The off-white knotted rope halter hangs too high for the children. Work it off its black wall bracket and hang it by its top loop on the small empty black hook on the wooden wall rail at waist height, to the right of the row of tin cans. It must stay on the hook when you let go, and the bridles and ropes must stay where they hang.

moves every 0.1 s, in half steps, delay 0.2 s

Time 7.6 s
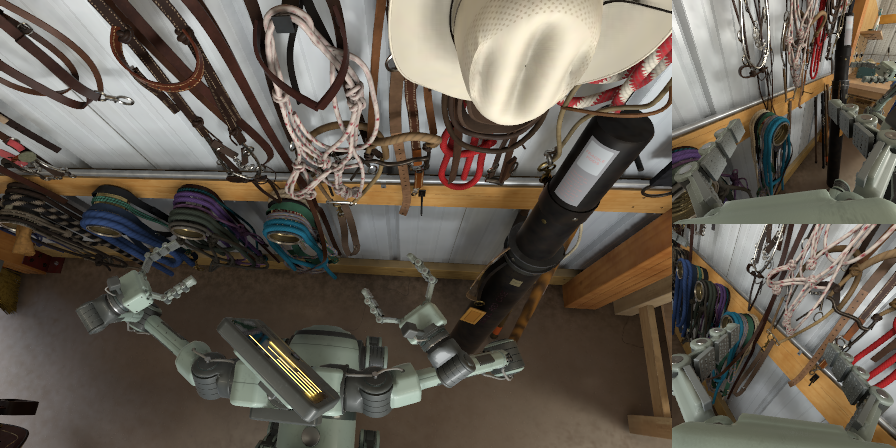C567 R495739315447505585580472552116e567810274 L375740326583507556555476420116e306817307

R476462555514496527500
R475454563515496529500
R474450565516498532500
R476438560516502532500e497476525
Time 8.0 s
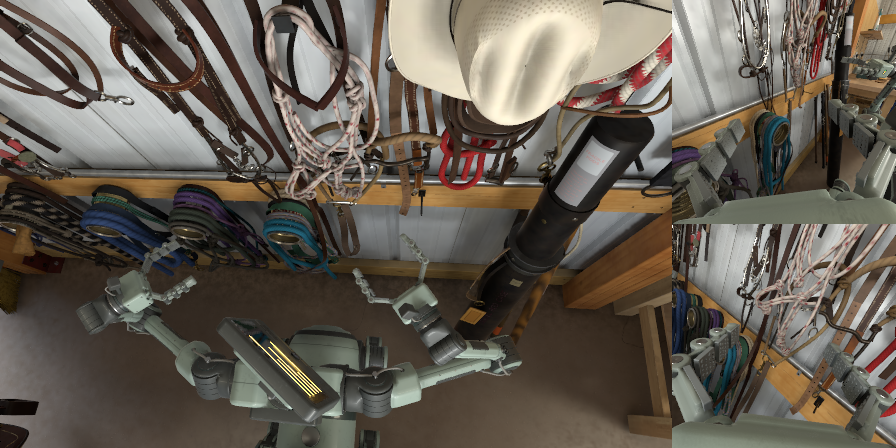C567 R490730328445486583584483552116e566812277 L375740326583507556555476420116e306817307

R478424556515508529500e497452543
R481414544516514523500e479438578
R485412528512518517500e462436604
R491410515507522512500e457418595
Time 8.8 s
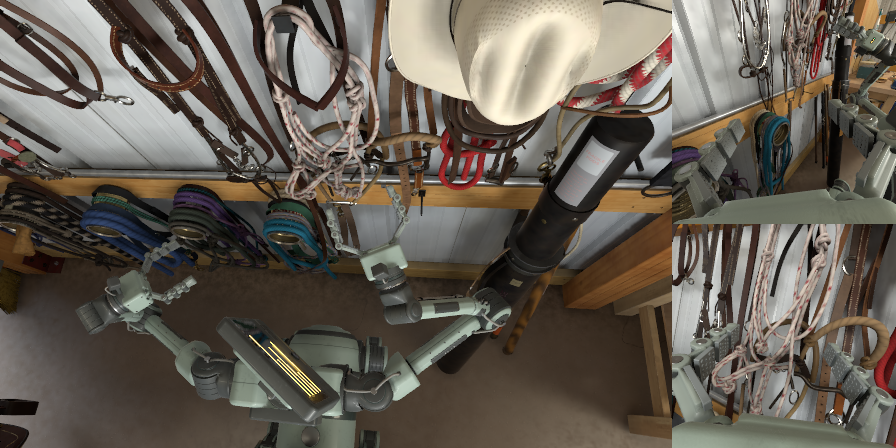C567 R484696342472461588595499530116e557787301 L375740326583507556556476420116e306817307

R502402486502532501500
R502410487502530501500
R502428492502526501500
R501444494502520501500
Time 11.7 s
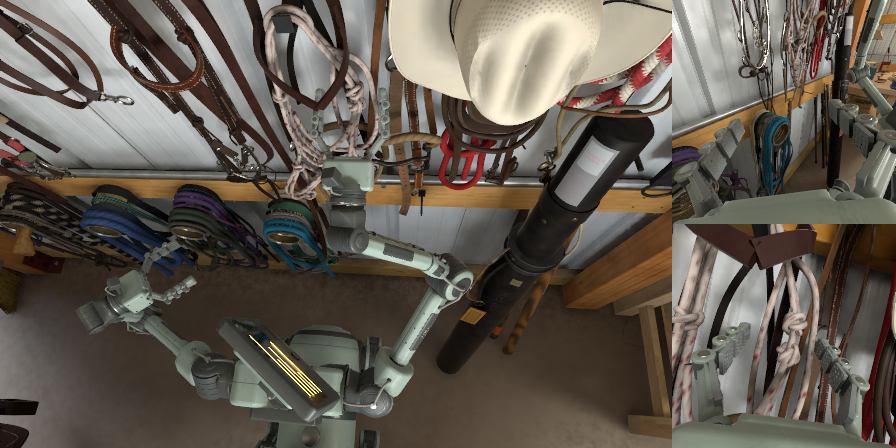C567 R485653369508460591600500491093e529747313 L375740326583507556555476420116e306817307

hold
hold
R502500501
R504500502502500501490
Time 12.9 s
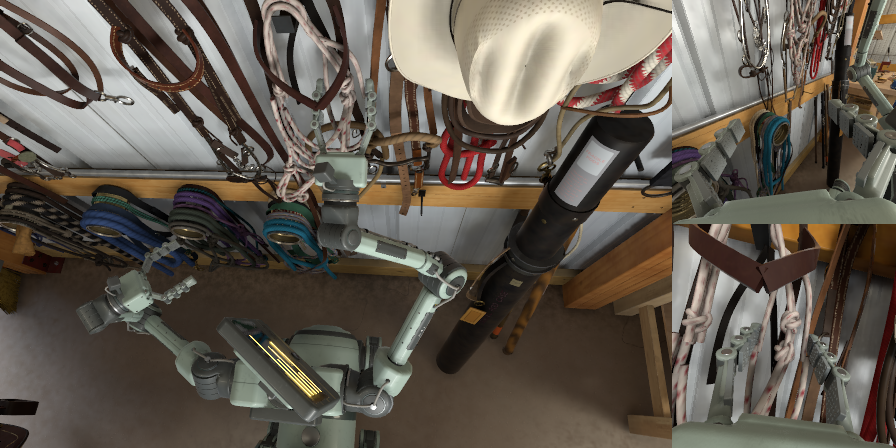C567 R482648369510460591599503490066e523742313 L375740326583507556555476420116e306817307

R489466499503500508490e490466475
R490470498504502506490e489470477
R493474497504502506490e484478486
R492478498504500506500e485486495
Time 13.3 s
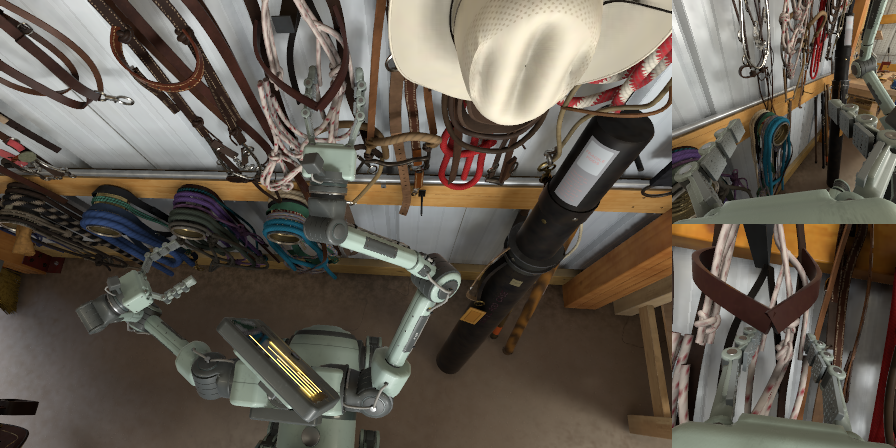C567 R479641369513459590599509490060e520734308 L375740326583507556555476420116e306817307

R495484496507500503500e497494496
R500488491513500502500e512502494
R501490489515500501500e517504492
R502494487513500500495e517504492
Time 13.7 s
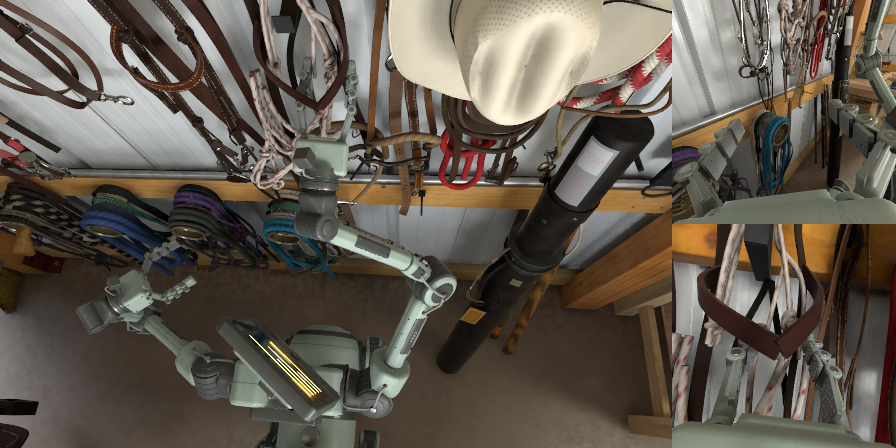C567 R478637369515458589599511489055e519732307 L375740326583507556555476420116e306817307

R502498490511500501500
R503502493508500502490
R501502494506502501500
R502502496504502502500
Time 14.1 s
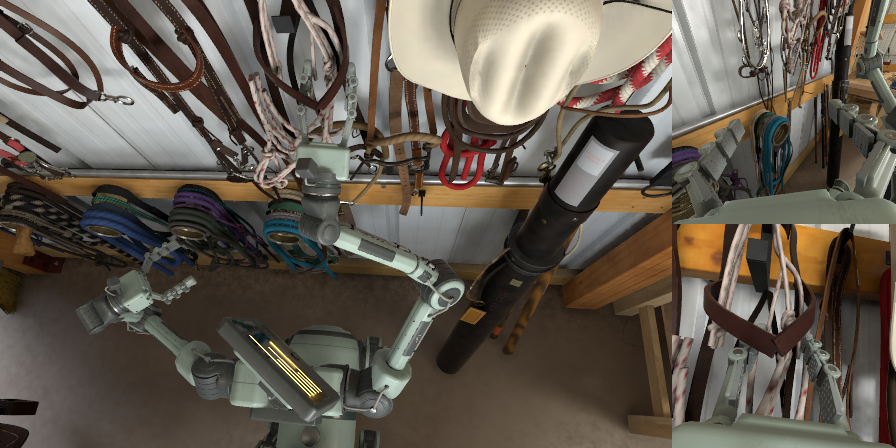C567 R478636367514449585599512491053e523733305 L375740326583507555555476420116e306817307

R502502501501500503500
hold
R508500502501500503500
R508500502501500503494
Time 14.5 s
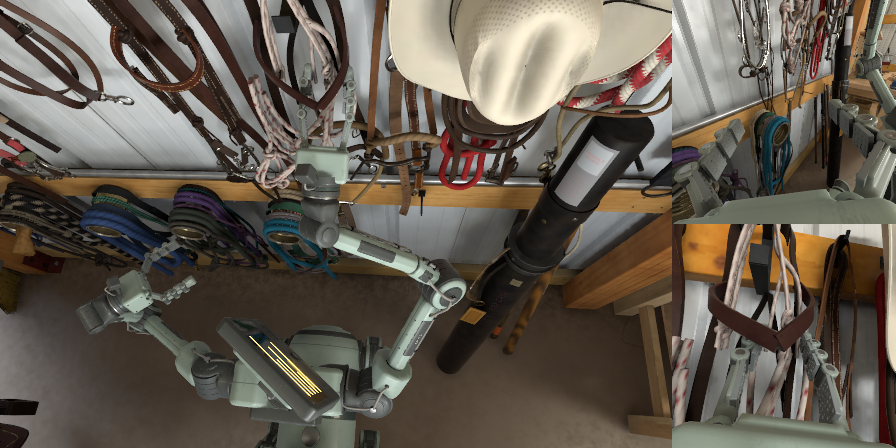C567 R478636366514446583599512491048e524734306 L375740326583507556555476420116e306817307

hold
hold
R506498501499500502500
R507496499499500497500
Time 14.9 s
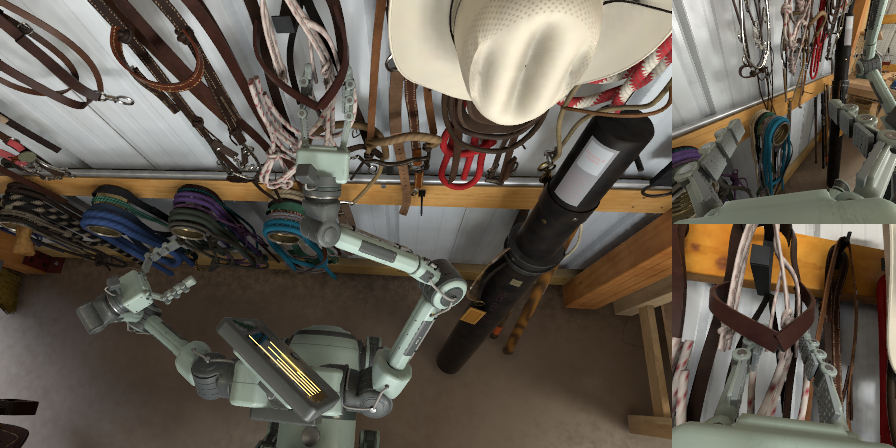C567 R478636366513445583599511491047e524735306 L375740326583507556555476420116e306817307

R510494498499502493500
R510494498499502493500
R509494500499500493500
R509496500501500494500
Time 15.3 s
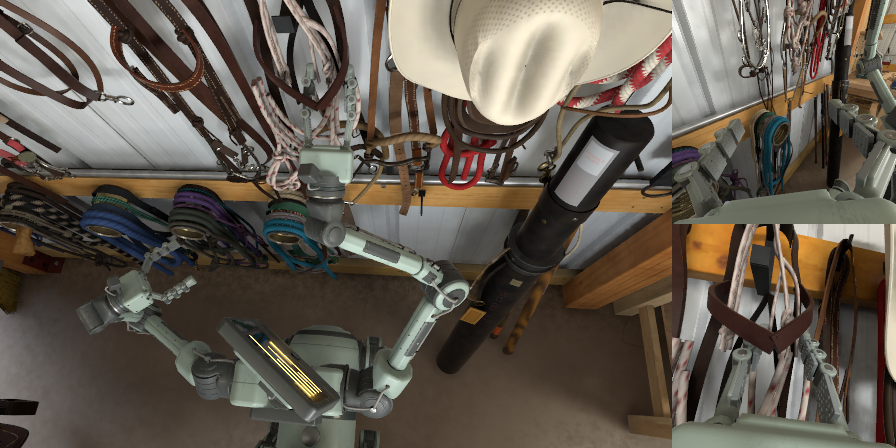C567 R479636365511446583599506491046e525735305 L375740326583507555555476420116e306817307

R505496498502500496500
hold
hold
R501498498502500501500
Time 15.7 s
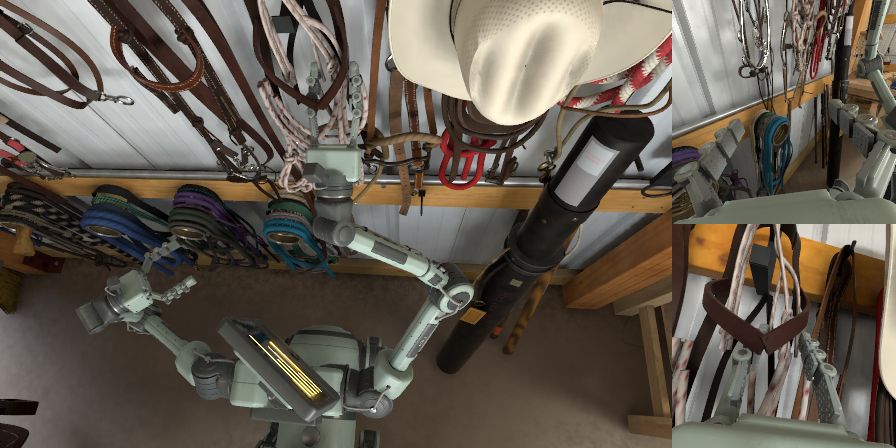C567 R481635365508445583600500491046e527735304 L375740326583507555555476420116e306817307

R501498498504500500500
R501498498506500501500
R501498498509500500500
R501498498511500501500
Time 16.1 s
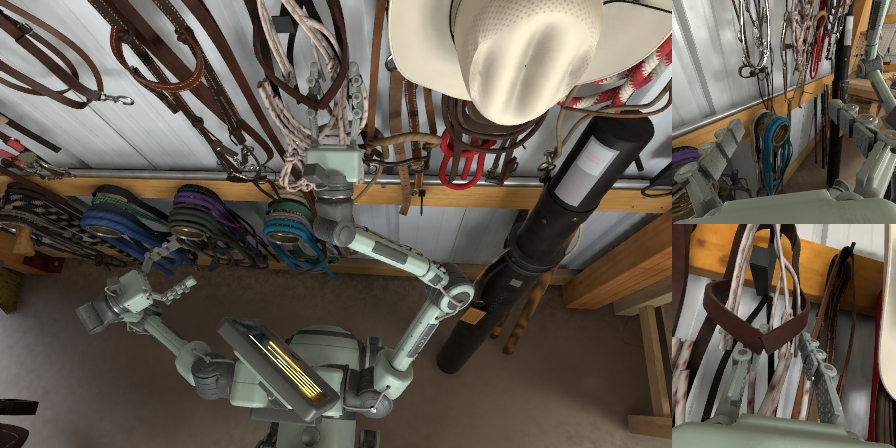C567 R481635365508444582600500491046e528736304 L375740326583507556555476420116e306817307

R501500498511500501500
R501498498511500501500
R501498498509500500500
R500500500
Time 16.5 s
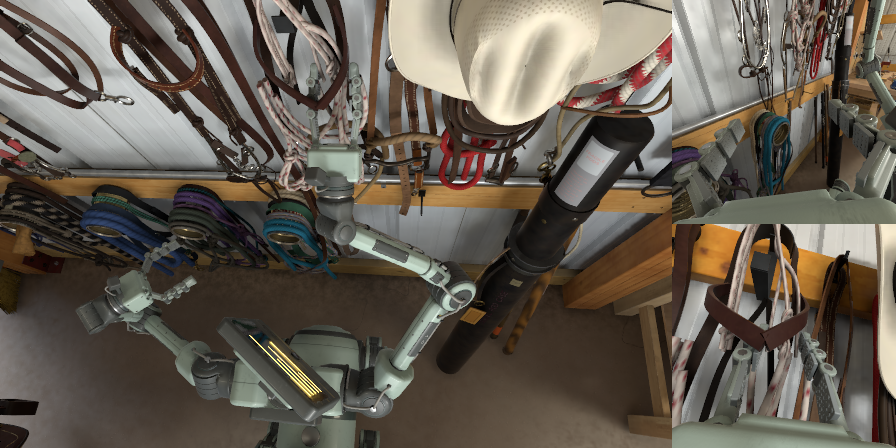C567 R481635365508438578600501491046e529738305 L375740326583507556555476420116e306817307

R500500500504500502500
hold
hold
hold
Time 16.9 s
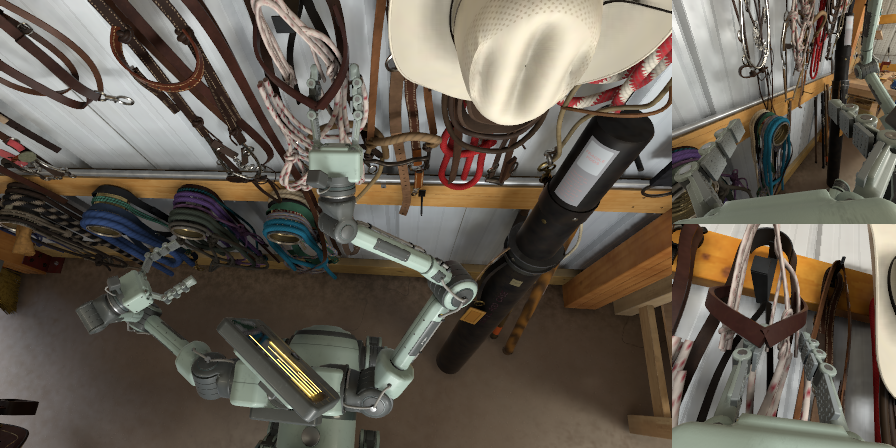C567 R481635365507434575600501491046e530740306 L375740326583507556555476420116e306817307

R500510500499500502500
R502522501498498504500
R504532502498498504500
R504540500498498504500e524520496
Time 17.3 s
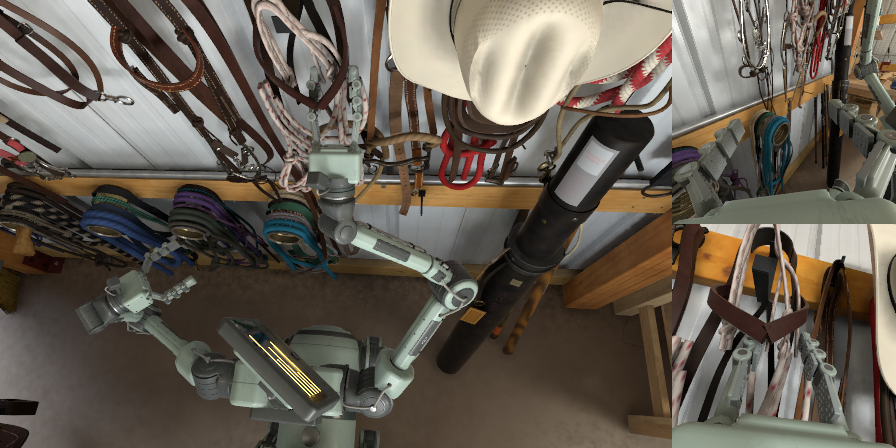C567 R480637365507435575600501491046e530740306 L375740326583507556555476420116e306817307

R506548501496498505500
R509552500494498504500
R510552498495500502500
R511554496495500502500
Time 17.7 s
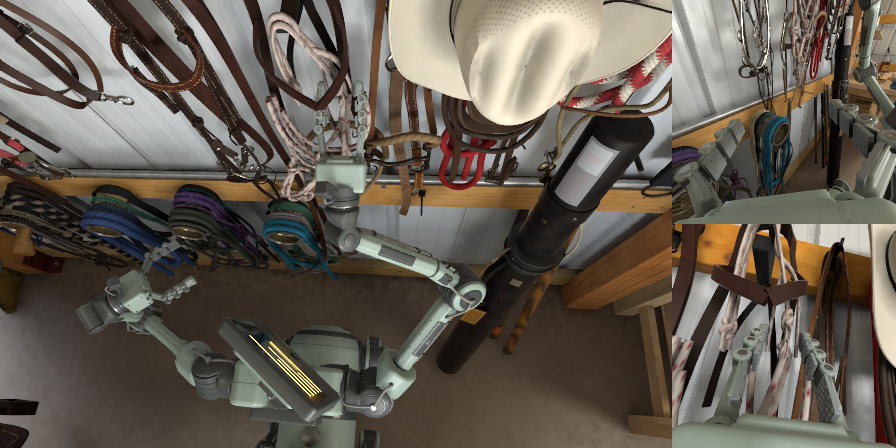C567 R482647365507437577600503493046e535745306 L375740326583507555555476420116e306817307

R510560494492500503500
R508564488488500501500
R507566486488500501500e529520481
R508568484488500503500
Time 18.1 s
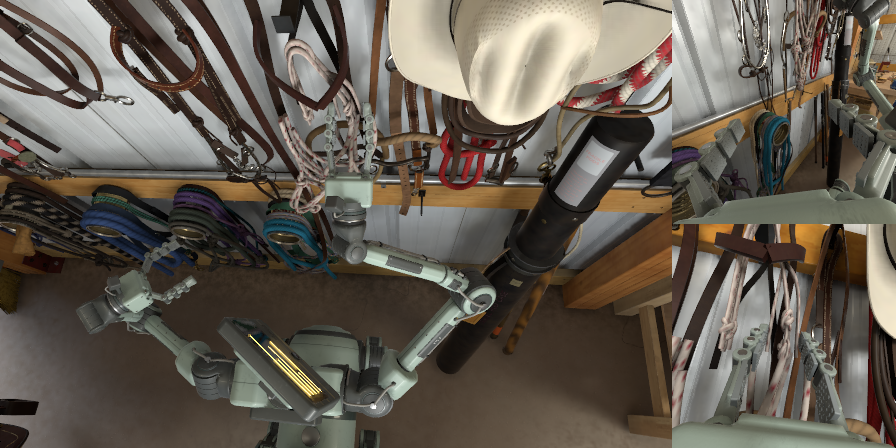C567 R484660363508441580600503493046e542752305 L375740326583507555555476420116e306817307

R505576485488502503500
R503580484488500501500
R504582482490498502500
R508584477490494502500e540536466
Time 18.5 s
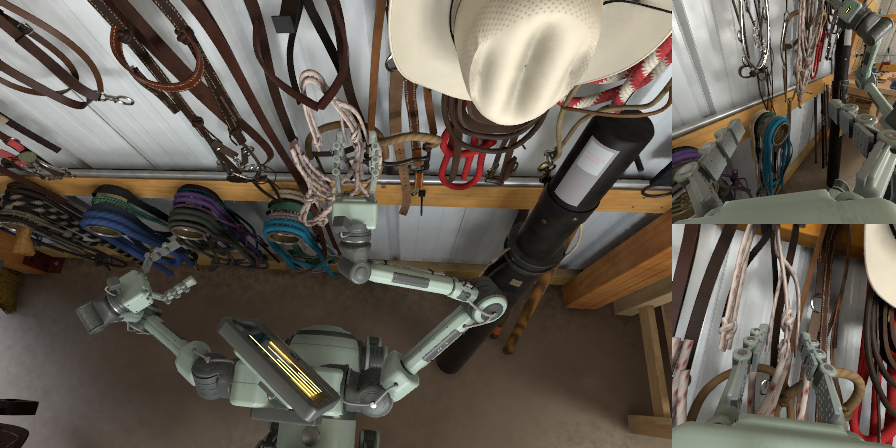C567 R485677360508449585600502492046e548757301 L375740326583507555555476420116e306817307

R519580474495484502500
R532572471500474500500
R538568467502468501500
R536562466502466501500
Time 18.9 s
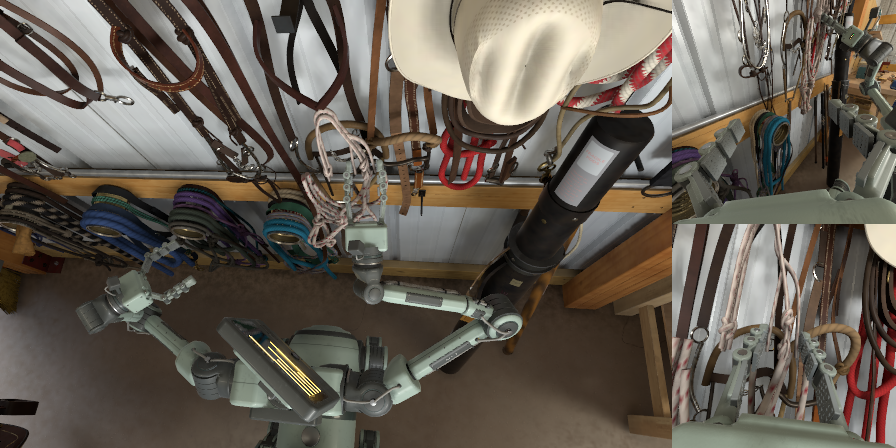C567 R488696354500453588600503502046e558767293 L375740326583507555555476420116e306817307

R532558471501468498500
R529554476499468497500
R525548485498468495500
R518542491496468494500
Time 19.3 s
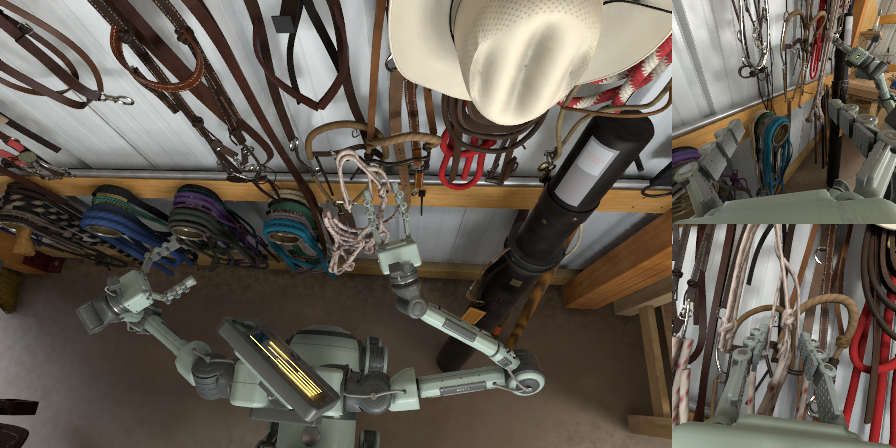C567 R496710347477452585596501527046e571785264 L375740326583507555555476420116e306818307

R512536497496472494500
R510528498495476496500
R509528500495476496500
R513538502496474494500
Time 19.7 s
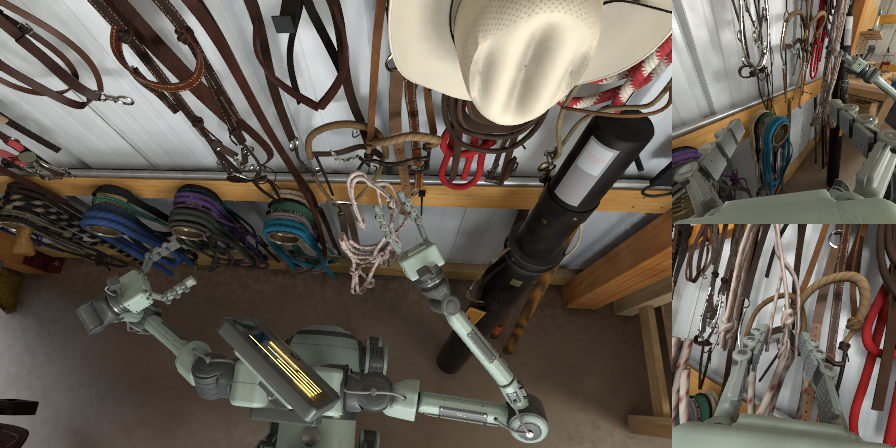C567 R500719345455455578587497549046e570789239 L375740326583507555555476420116e306817307

R520556505495474491500
R527574508494478493500
R533586509495486496500
R538590509496494498500
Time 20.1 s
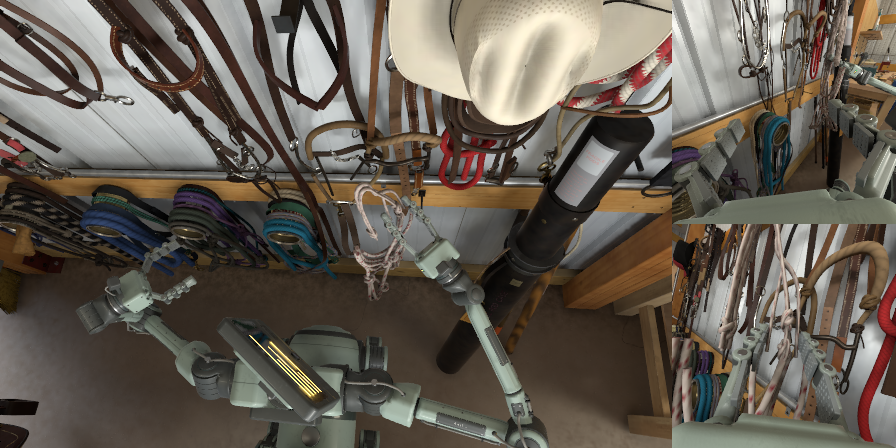C567 R504730346438461568576494565046e568782228 L375740326583507555555476420116e306817307

R537592511496498500500
R537592511496500500500
R535592510496504500500
R530592507497508501500e499508493
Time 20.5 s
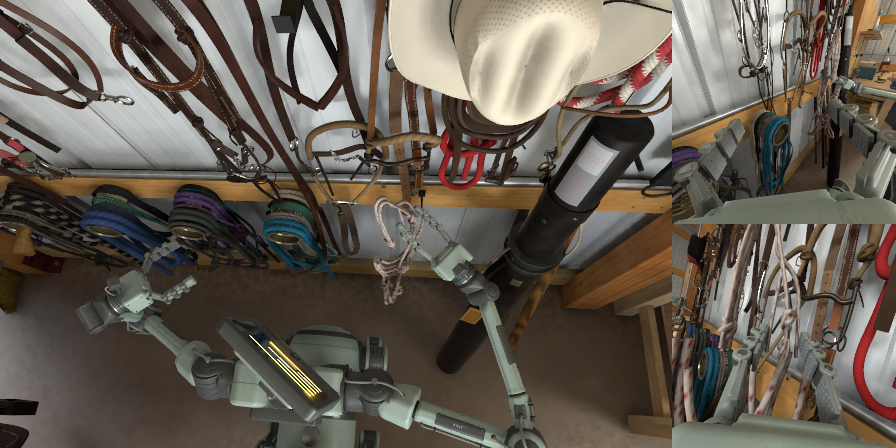C567 R512751348435463566572494569046e566780224 L375740326583507555555476420116e306817307

R523594502498512504500
R515596496497520505500
R508598493497526505500
R504596491500528504500
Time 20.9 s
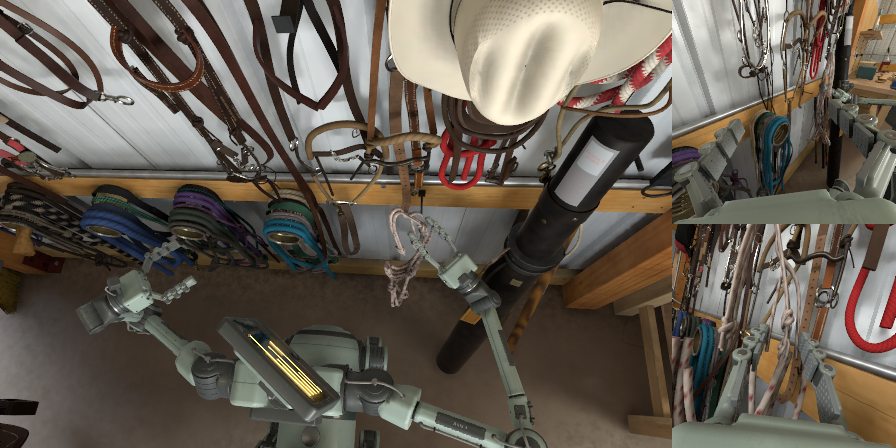C567 R519772349441462571578495563046e566781223 L375740326583507555555476420116e306817307

R506592492500530504500
R512582494500532504500e505520504
R516570499500532504500
R522556501501532503500
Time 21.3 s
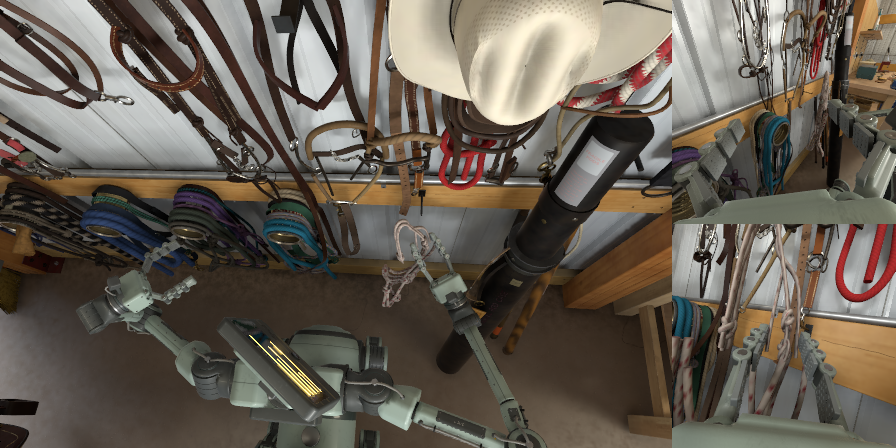C567 R521793347460460583590498543046e565783221 L375740326583507555555476420116e306817307

R527548504499532502500
R529544505499532502500
R529542505499532502500
R526536506501528503500
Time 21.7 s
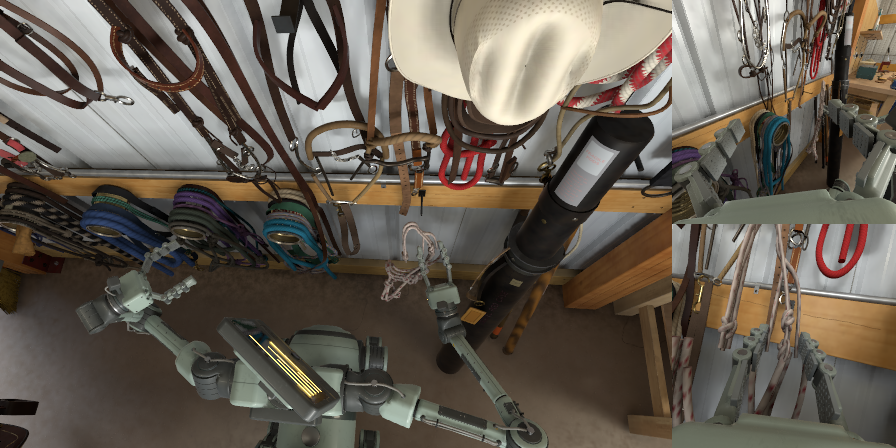C567 R526806347483459590598499518046e567787226 L375740326583507555555476420116e306817307

R521528503501522503500
R514518502499516502500
R508510502499510502500
hold
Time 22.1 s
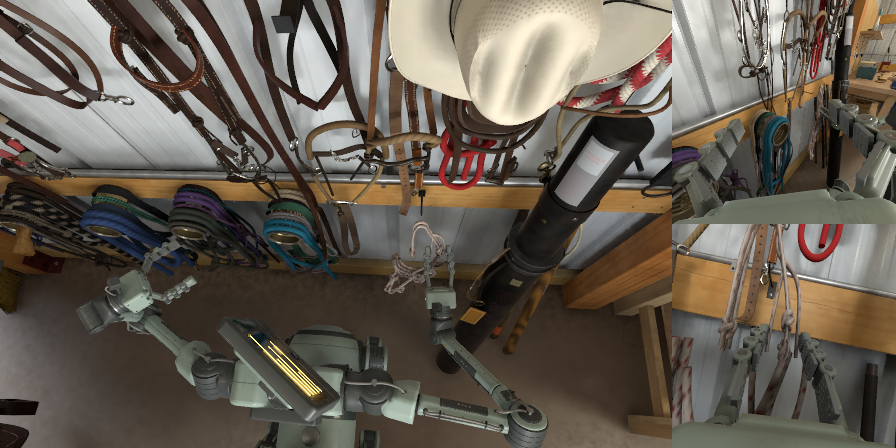C567 R532814348501459591600499498046e570790234 L375740326583507556555476420116e306817307

hold
hold
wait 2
R500496500
hold
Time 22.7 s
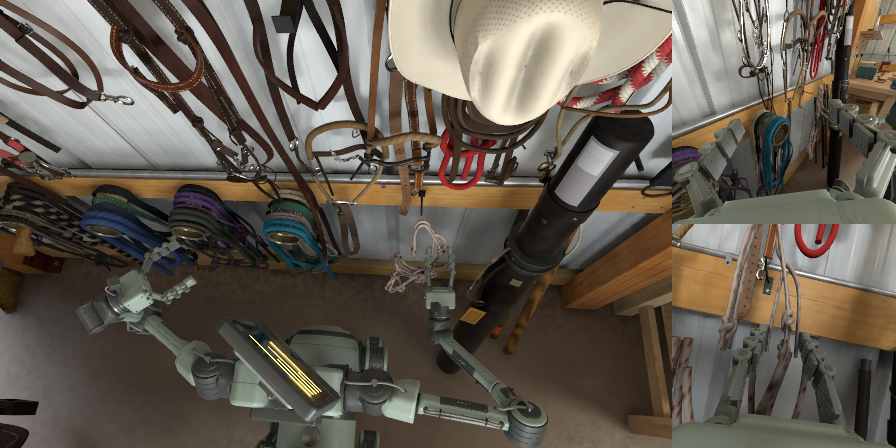C567 R532815348504459591600499495046e570791236 L375740326583507556555476420116e306817307

hold
R500498509500500500500
R501498522
R503500537500502500500
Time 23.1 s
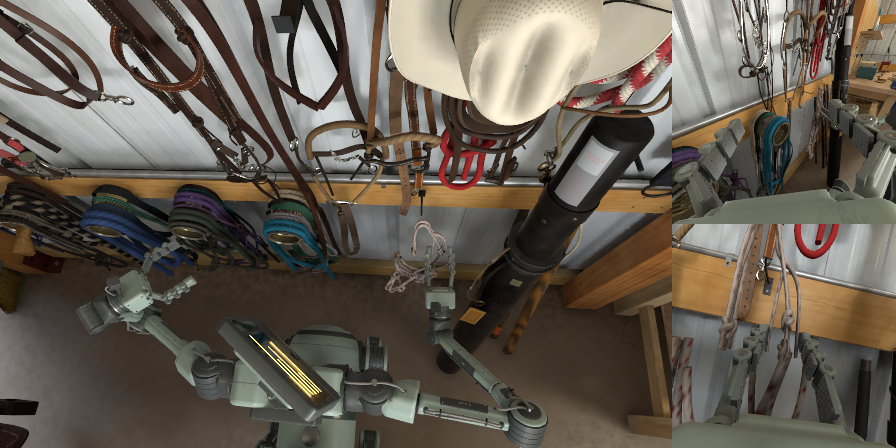C567 R532815348504459591600499495046e570791236 L375740326583507556555476420116e306817307

R506502549
R505504555498502499500
R505508551498502499500
R503518537500502500500
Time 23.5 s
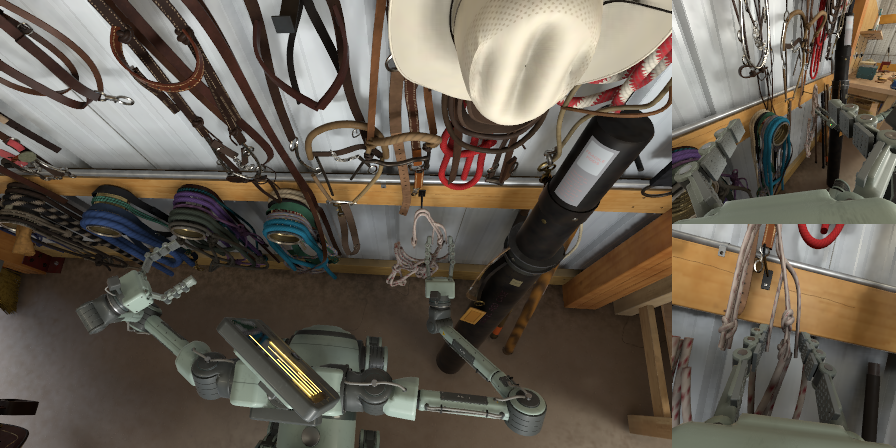C567 R533815358505459591600498494046e571793242 L375740326583507556555476420116e306817307

R501530522
R501536512502500501500
R500534504
R499528502
